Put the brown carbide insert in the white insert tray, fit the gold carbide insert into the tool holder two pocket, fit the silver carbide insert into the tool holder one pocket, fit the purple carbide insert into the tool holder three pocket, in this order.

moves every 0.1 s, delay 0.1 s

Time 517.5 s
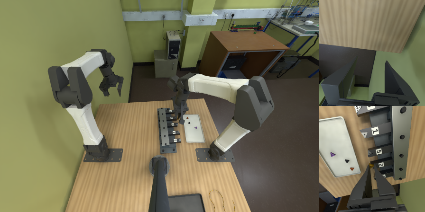C554 R528650334491600498401491494013 L428641371502600500400502499075

R489510519502483504500
R488507511
hold
hold
hold
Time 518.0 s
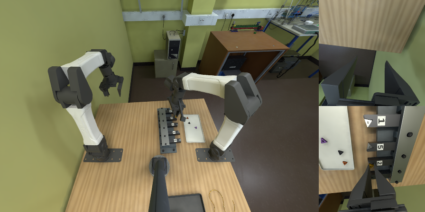C554 R526653339491600497404490474013 L428641371502600500400502499075

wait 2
R501502503500499498500
R508504500499500494500
R505504501499500496500
R500504502500500498500
R498503502
hold
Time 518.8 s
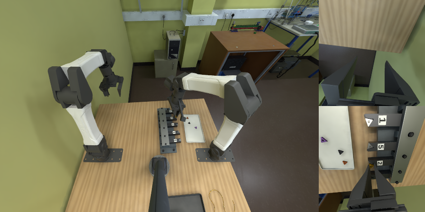C554 R527653339491600497404491473013 L428641371502600500400502499075

hold
R503502500499500497500
R506502499498500495500
R504503500498500496500
R500505502498500498500
R498508502
R499509501497500498500
R499509501
hold
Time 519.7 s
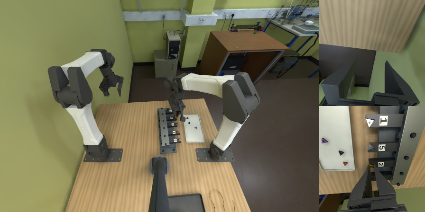C554 R527655339493600496404492473013 L428641371502600500400502499075

hold
R499502502500500500510
R499500502501500500508
R499499502
hold
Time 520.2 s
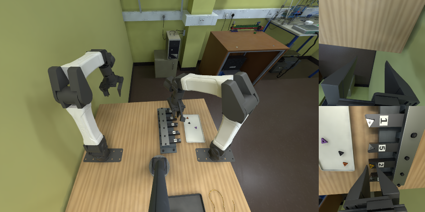C554 R527655339493600495404492474021 L428641371502600500400502499075

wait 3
R501490500
R502481496500501500500
R502478483498504500500
R501477470497508501500
R497480458499511503500
R495488449501512504500
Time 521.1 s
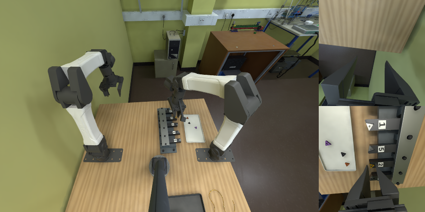C554 R527651337493600495403492476021 L428641371502600500400502499075

R500496442501512502500
R502501444502513501500
R502503449503514501500
R501505453504514502500
R500508459
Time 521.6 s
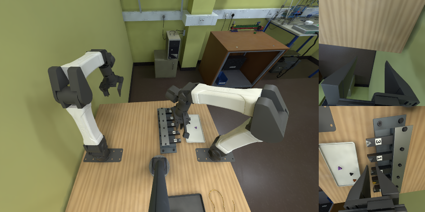C554 R529650315492600496402491484021 L428641371502600500400502499075

R500511466504510502500
R499510478504507502500
R499508489504505501500
hold
hold
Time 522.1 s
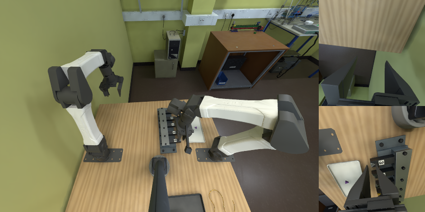C554 R531653303492600497401492490021 L428641371502600500400502499075

R497502503503502502500
hold
R498502502
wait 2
R493503500499500503500
R490504498497499504500
R494507498496499500500
R501510498496499496500
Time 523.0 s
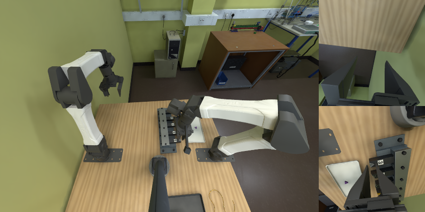C554 R530653303491600498401491491021 L428641371502600500400502499075

R503510498
R503506499498500497500
hold
hold
R501503499499499499489
hold
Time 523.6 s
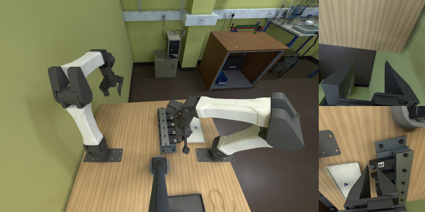C554 R530655303494600495401493491021 L428641371502600500400502499075

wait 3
R502504499499500499496
hold
hold
R501496500500500500500
R500488500501500501500
R500483500
R500479501501499501500
R501479504501495501500
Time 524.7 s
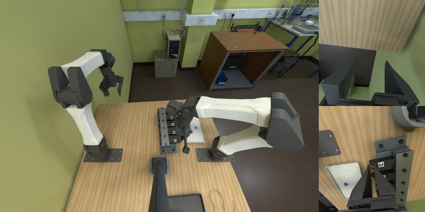C554 R530654303494600495401494491013 L428641371502600500400502499075

R502483508501490500500
R505487510500485500500
R506490513500483500500
R503495517501482501500
R498499520502481502500
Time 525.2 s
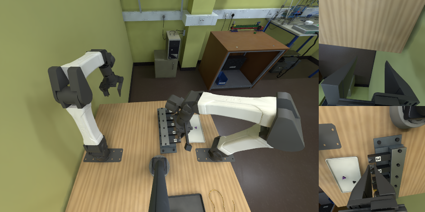C554 R530649305492600496402492483013 L428641371502600500400502499075

R493501524503481505500
R488503527503482506500
R486506529504483508500
R485508528504484508500
R487508522503488507500
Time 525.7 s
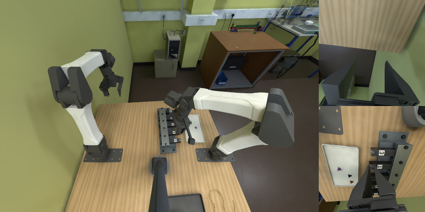C554 R530650311492600496406491466013 L428641371502600500400502499075

R489505516502492505500
R490502511
hold
hold
hold
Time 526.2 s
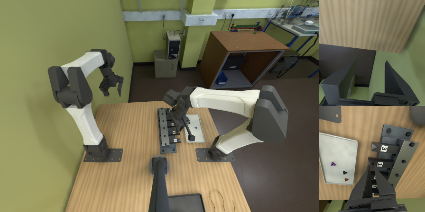C554 R529653315491599496410490458013 L428641371502600500400502499075

R491498507501499504500
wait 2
R498499500497500500500
R503500494494500498500
R502501497496500498500
R499501501498500499500
R498500503500500500500
hold
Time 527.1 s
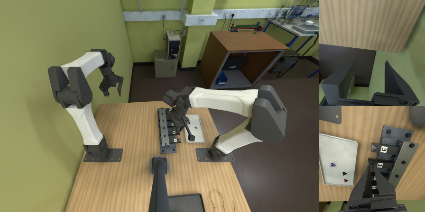C554 R529653315491599494410490458013 L428641371502600500400502499075

hold
R500500505501500499500
R501501506502500498500
R500501505501500498500
R499502503499500498500
R499505502498500498500
R500507502497500497500
R499506502
R499504502
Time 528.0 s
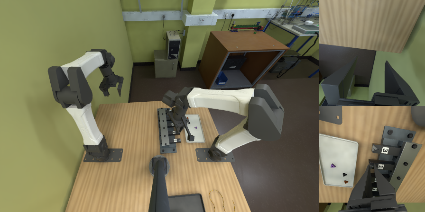C554 R529655315494600493410491458013 L428641371502600500400502499075

hold
hold
R499500502500500500510
R499499502500500501508
hold
hold
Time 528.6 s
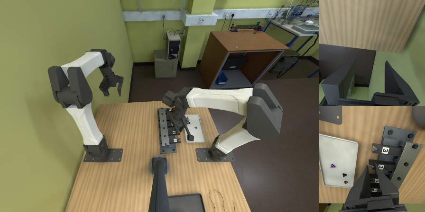C554 R529655315494600493410491458021 L428641371502600500400502499075

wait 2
R501489500500500500500
R503481499500501500500
R505477501501504500500
R507476504502508500500
R510478506502513500500
R515482507502516499500
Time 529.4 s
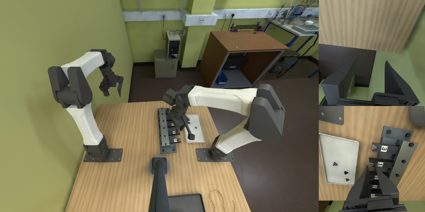C554 R530651315493600493409491460021 L428641371502600500400502499075

R525490506500520498500
R536496505499522497500
R544502504498524496500
R548509502498524496500
R541520511502522498500
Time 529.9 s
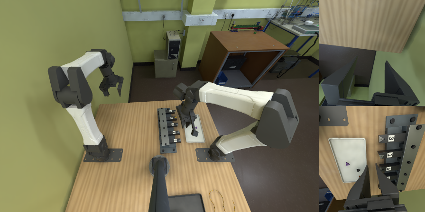C554 R537649319492600496403491479021 L428641371502600500400502499075

R533529522507521502500
R530533526509520502500
R529531528510520502500
R526524525509521502500
R523517521507522501500
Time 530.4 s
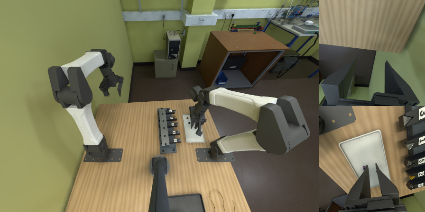C554 R553659323492600498401493512021 L428641371502600500400502499075

R517513514504517500500
R511510507502511499500
R506508504501506499500
hold
hold
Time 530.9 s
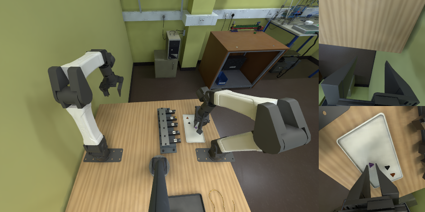C554 R558662326492600501404492526021 L428641371502600500400502499075

R502505502500503499500
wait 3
R501506505501502500500
R499507507501501500500
R500507503499500500500
R501507499496500499500
R501505497
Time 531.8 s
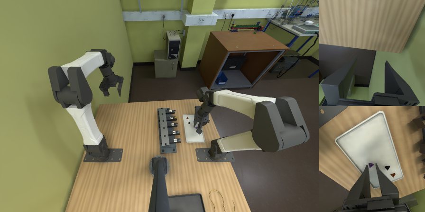C554 R558663326492600500404492527021 L428641371502600500400502499075

hold
hold
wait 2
R500500501500500500489
R500498503501500500500
hold
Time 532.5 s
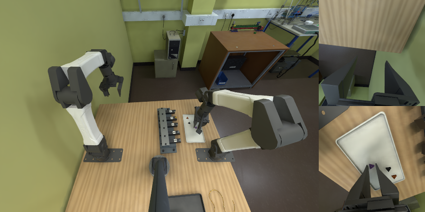C554 R558664326492600498404493527013 L428641371502600500400502499075

hold
hold
R500498503501500500496
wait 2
R500490501
R499481498500500500500
R491473491499498501500
R481466483499496502500
R468463471498493502500
R460462460497492501500
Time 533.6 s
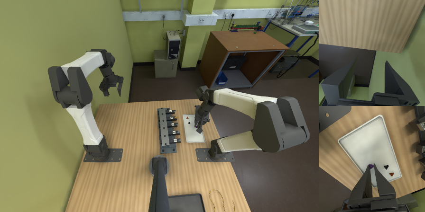C554 R556659325492600499403492524013 L428641371502600500400502499075

R458464459499492500500
R458469463501493499500
R458486467502494500500
R458504470502493500500
R464514473502492499500
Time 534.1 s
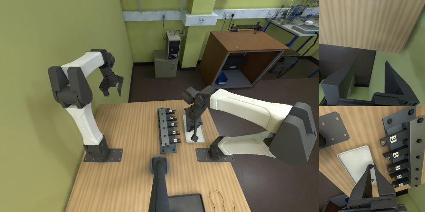C554 R542650314490599499401490506013 L428641371502600500400502499075

R468518479502491500500
R478518488502494499500
R488514495502497499500
R495509500
hold
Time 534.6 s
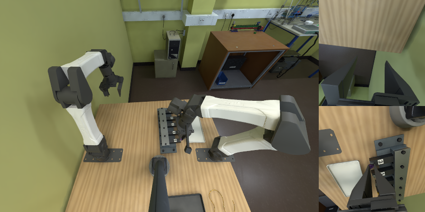C554 R530652303491600497401490491013 L428641371502600500400502499075

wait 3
R500505500500500499500
R500505499499500498500
R501504499498500498500
hold
hold
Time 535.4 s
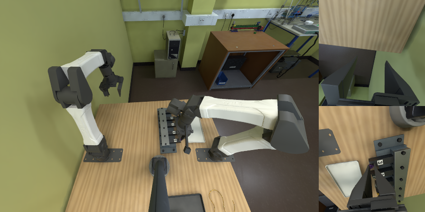C554 R530653303491600497401491491013 L428641371502600500400502499075

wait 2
R495502500499499502500
R492501500498499504500
R495502499498500502500
R500504498498500499500
R502507498498500496500
R503509498497500495500
R503509498497500495500
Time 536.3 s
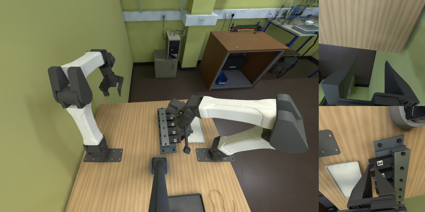C554 R530653303491600496401491491013 L428641371502600500400502499075

hold
hold
hold
R500501500499500499510
R499498501500500501508
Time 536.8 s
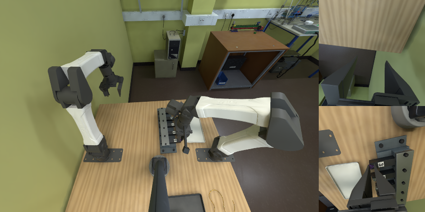C554 R530655303494600495401494491013 L428641371502600500400502499075

hold
R499498501501500501500
hold
hold
R499498501
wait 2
R501488499500500500500
R503478497499500499500
R506467496499500498500
R508458497499500498500
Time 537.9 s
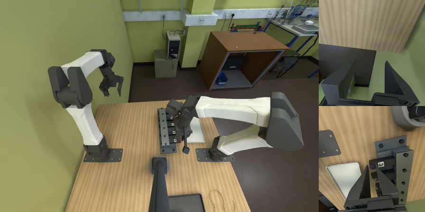C554 R530655303494600495401494491021 L428641371502600500400502499075

R509453497
R509453496499500499500
R507460498500500500500
R504470499501499501500
R503480500
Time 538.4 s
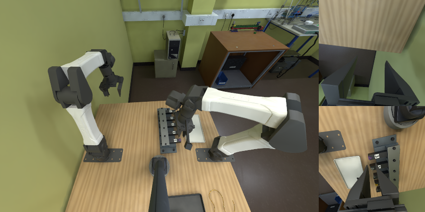C554 R530640303493600495401493491021 L428641371502600500400502499075

hold
hold
hold
R503494500
hold
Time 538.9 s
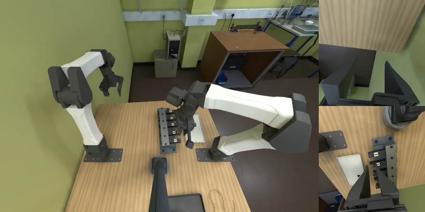C554 R530637303493600496401492491021 L428641371502600500400502499075

hold
hold
hold
hold
hold
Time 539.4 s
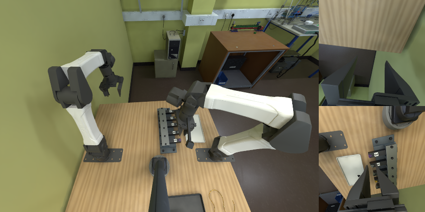C554 R530637303493600495401493491021 L428641371502600500400502499075

done
